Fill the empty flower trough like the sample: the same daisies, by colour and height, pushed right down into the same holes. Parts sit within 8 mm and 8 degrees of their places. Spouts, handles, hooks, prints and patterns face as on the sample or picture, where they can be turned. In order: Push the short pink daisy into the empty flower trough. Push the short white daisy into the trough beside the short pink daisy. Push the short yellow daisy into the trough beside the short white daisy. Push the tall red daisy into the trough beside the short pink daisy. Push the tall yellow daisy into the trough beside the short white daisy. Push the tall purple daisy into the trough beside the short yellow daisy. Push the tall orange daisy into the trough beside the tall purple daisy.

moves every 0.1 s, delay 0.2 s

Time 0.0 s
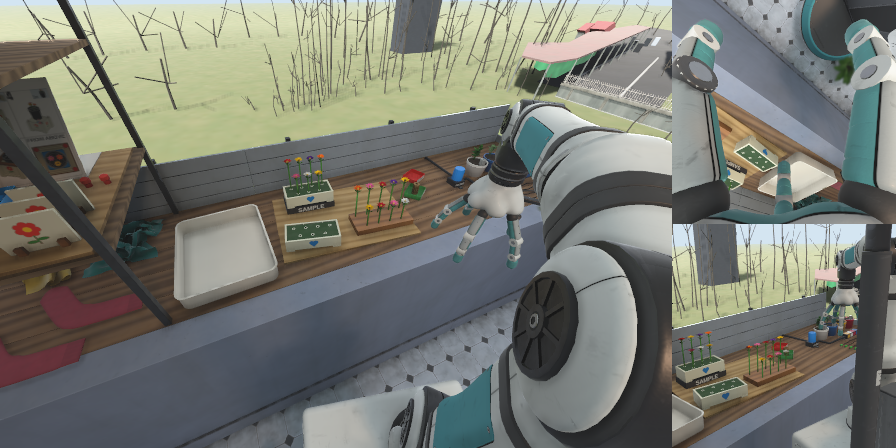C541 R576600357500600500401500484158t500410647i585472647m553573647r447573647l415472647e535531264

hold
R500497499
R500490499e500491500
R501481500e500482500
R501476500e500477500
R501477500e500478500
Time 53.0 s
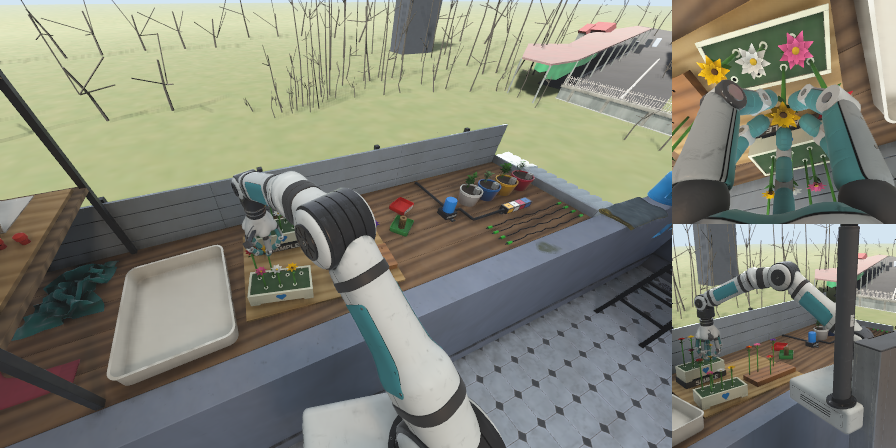C541 R438657400500600501448500585033t500476646i520493646m515520646r486520646l476493646e497563322

R501487498t500490500i512496500m505507500r495507500l492497500
R504483500500500501500t500493500i511497500m504506500
R509484502500499501500i507498500l495498500
R518487506500497500500
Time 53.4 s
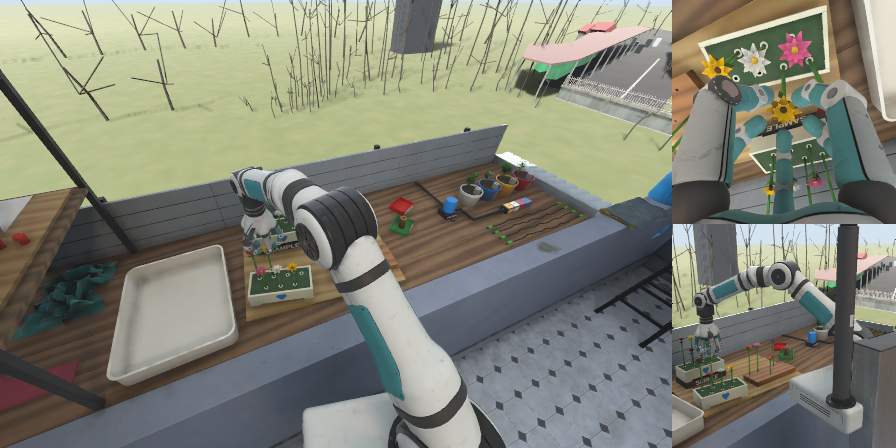C541 R438654399500600500448500585045t500469646i527491646m518525646r482524646l471491646e497562321

R527490510500496500500
R536492515500496500500
R543495517500495500500
R548498519500494500500
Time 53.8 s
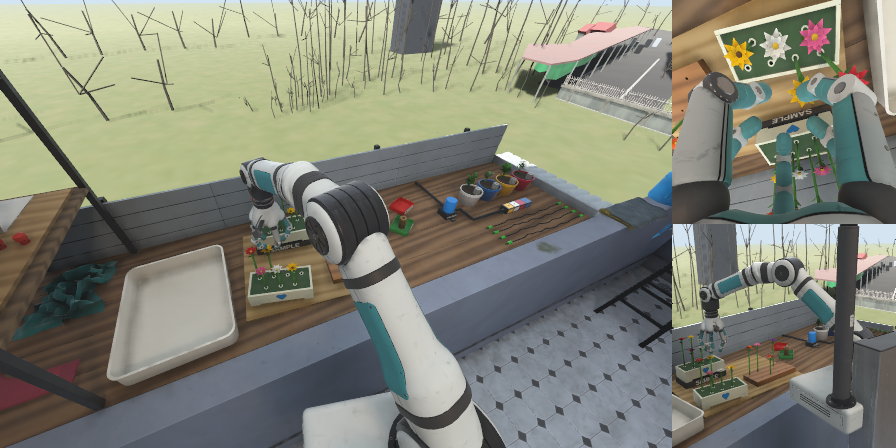C541 R446649403500600500445500583051t500467646i532490646m520527646r480527646l468490646e501559321

R550499520500494500500
R552500520500494500500
R553501521500494500500
R554502521500493500500
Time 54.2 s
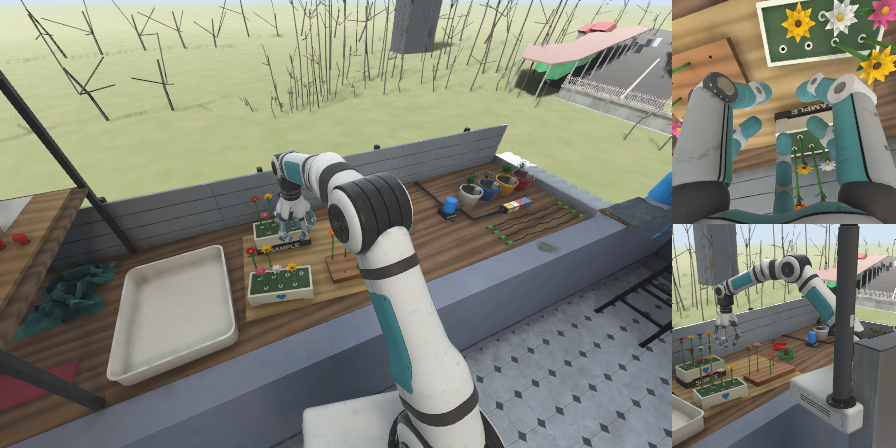C541 R466648412500600500438500578051t500467646i532490646m520527646r480527646l468490646e509557323

R554503521500493499500
R554504520500494499500
R554504520500494500500
R554504521501494500500
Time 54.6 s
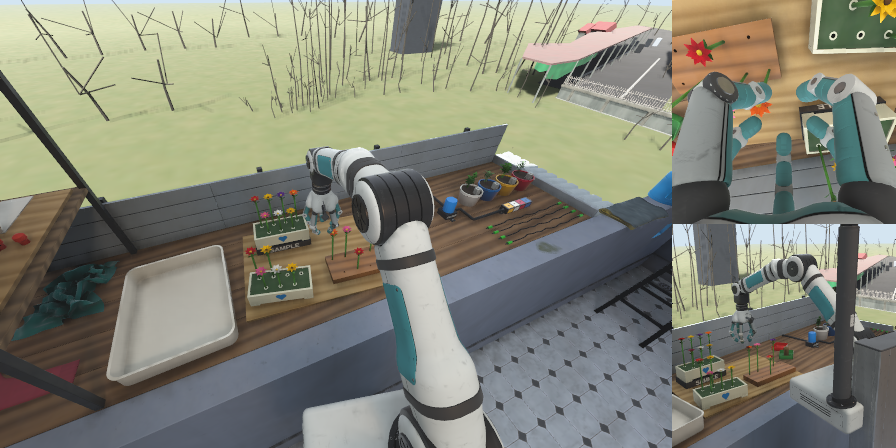C541 R488650421500600500430500572051t500467646i532490646m520527646r480527646l468490646e517557327

R554504521501494500500
R551505520500495499500
R549505518500495499500
R544506516500496500500
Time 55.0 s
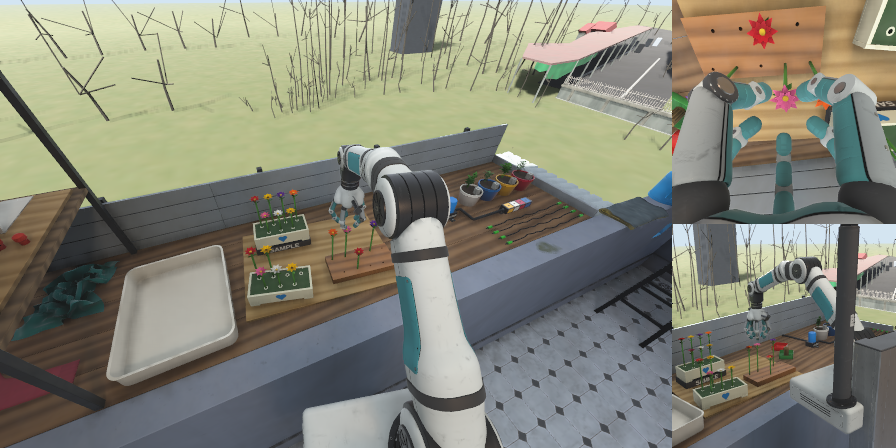C541 R510652430499600500424500565051t500467646i532490646m520527646r480527646l468490646e526560332

R539506514501497500500
R531507511501498500500
R523507507
R514507503
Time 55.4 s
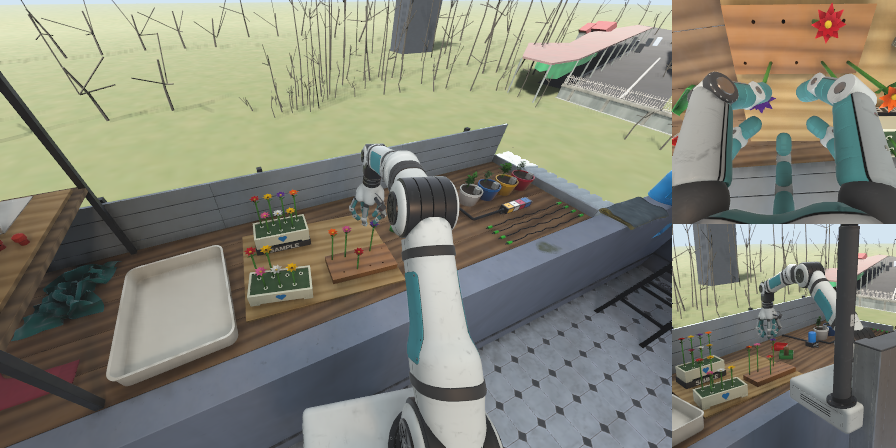C541 R528655437500600500421500561051t500467646i532490646m520527646r480527646l468490646e533566338

R506506500
R502503498
hold
R501499499
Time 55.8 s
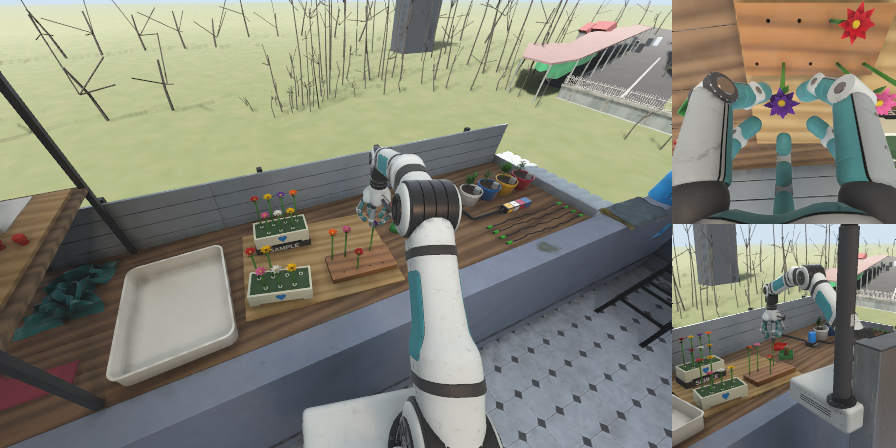C541 R533658439500600500420500561051t500467646i532490646m520527646r480527646l468490646e536568340

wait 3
R500499499
hold
R500499499
hold
hold
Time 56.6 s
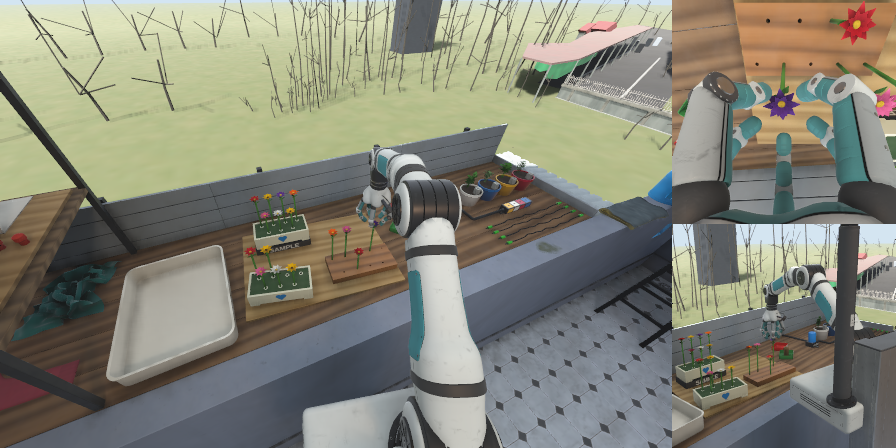C541 R533658439500600500420500561051t500467646i532490646m520527646r480527646l468490646e536568340

R500504498t500502500i498501500m498497500r501498500l502500500
R500509498t500504500i496501500m497496500r502497500l504501500
R500509499
R501506499t500504500i496501500m497496500r502497500l504501500
Rt500504500i496501500m497496500r502497500l504501500
Rt500504500i496501500m497496500r502497500
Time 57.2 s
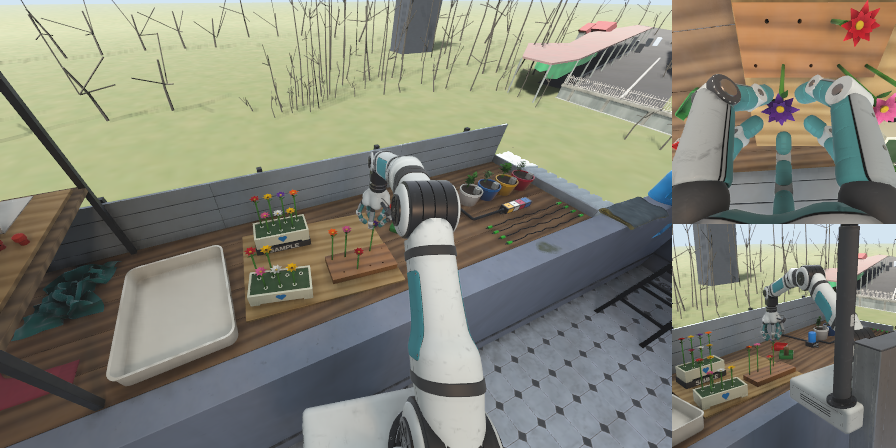C541 R533661439500600500420500561044t500470646i529491646m517524647r481525646l471491646e536569340

Rt500504500i496501500m497496500r502497500l504501500
R501498499t500504500i496502500m497496500r502497500l504501500
R501493499t500499500i496502500m500500499r503497500l501501500
R501487499i496502500m500500499r500501500l499500500
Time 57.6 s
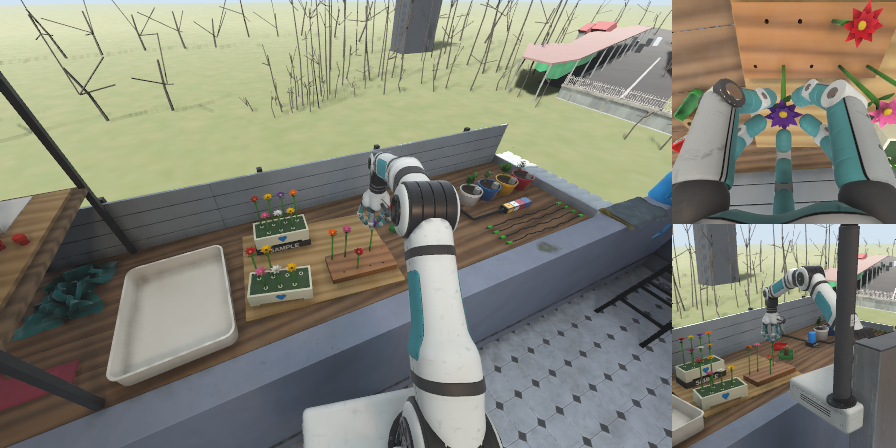C541 R533662438500600500420500561036t500475646i525492646m515520647r483522646l474491646e536569341

R501480499t500501500i499500500m498498499r501499500l501501500
R500475497500501500500t500505498i495502497m495493497r504495497l506502497
R493474492500503500500t500509497i491503495m492490495r507491495l511504495
R484476485500505500500t500507497i492503496m494492496r506492496l510503496
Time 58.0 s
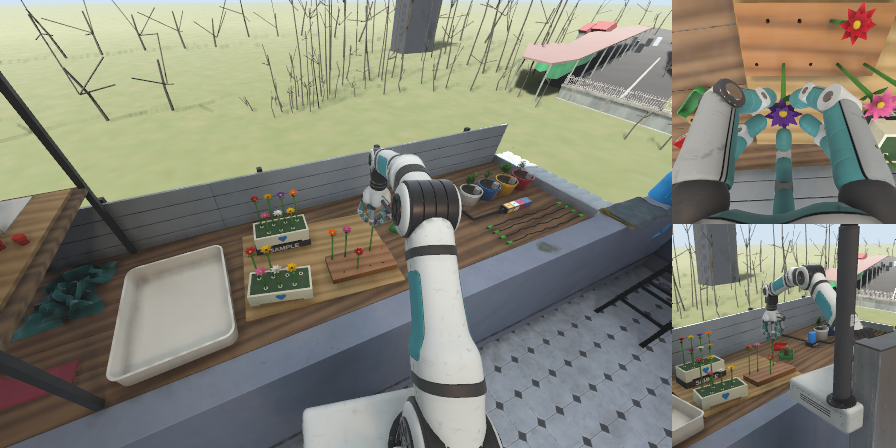C541 R533658438500600500420500561036t500474646i522493647m515520647r484522647l474492647e536568340

R473480478500506500500t500506498i494502497r505493497
R465483472500506500500i494502497m494492496
R459487469500506500500
R455489468499507500500t500506497
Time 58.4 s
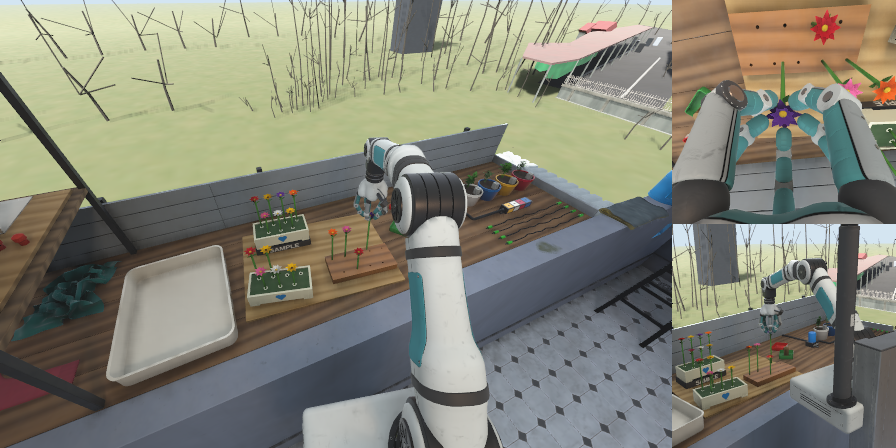C541 R526648433500600500425500566032t500476646i520493646m514518646r485521646l476493646e533561334

R452492470499507500500m493492495
R451494473500507500500t500507497
R449496476500507501500m492491495r505493496l509503496
R448496478500507501500
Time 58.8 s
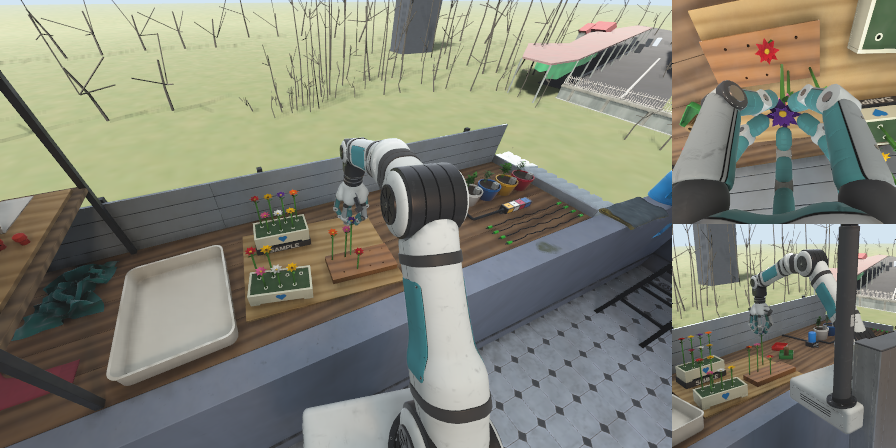C541 R507643421500600500431500573031t500476646i519493645m514518646r485520646l477493646e526552324

R448497480499507500500t500508497i495502498
R448498481500507500500t500508496m492491494r505493496l509503496
R447500482500506501500
R448500482500506501500i497501499m491491494r505492496l510503496
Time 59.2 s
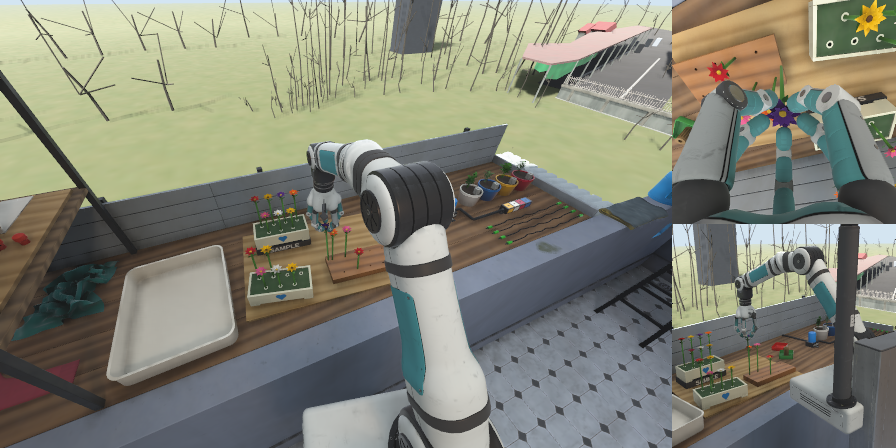C541 R485642412501600500439500580031t500476646i518494644m513517646r486520646l477493646e519550320

R452501485500505501500t500504499i495502497m496495497r504495497l506502497
R457502487500504501500r502497499
R471501491t500495504i504499504m505506506r497505505l494498505
R489500496t500498504i504499505m504504506r498504505l496499505
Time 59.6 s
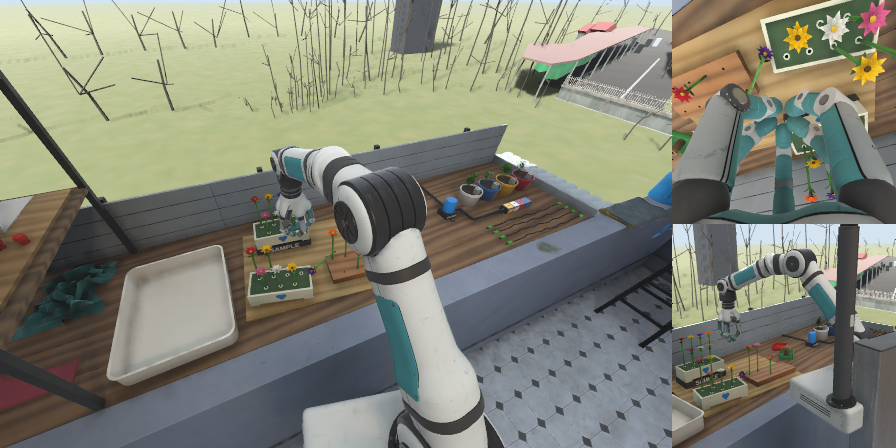C541 R462643405500600500447500585012t500484643i514495643m505509641r491513642l486496642e510552318

Rt500499503i503499504m503503505r499502504
Rt500503501i497501501m499498502r501498501l502501501
R502499499500500500500t500505500i495501500m498496500r503496500l504501500
Rt500505500i495502500m497496500r503496500l505501500
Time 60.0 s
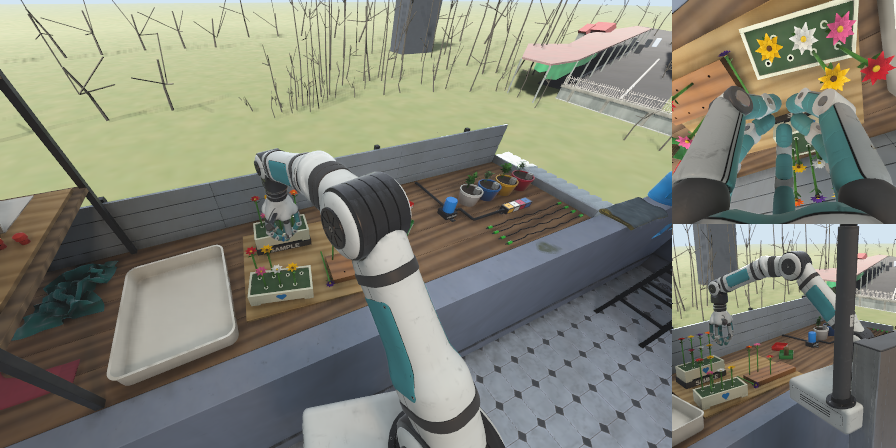C541 R455643403500600500448500586019t500482647i517495647m509513646r489516646l483494646e507554319

Rt500505500i495502500m497495500r503496500l505501500
Rt500505500i495502500m497496500r503496500l505502500
Rt500505500i494502499m496494501r503496500l505502500
Rt500503499i495502500m496495501r501498499l502501499
